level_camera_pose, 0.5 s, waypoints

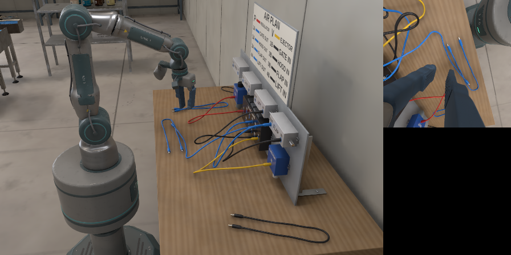R -42 657 1329, 7 100 7, -84 2 54, 26. Base. Camera 1663, -1 50 87, 100 1 0
R489664582507600507416502554026 B500500500

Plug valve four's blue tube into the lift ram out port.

R486683588472596495406471482026
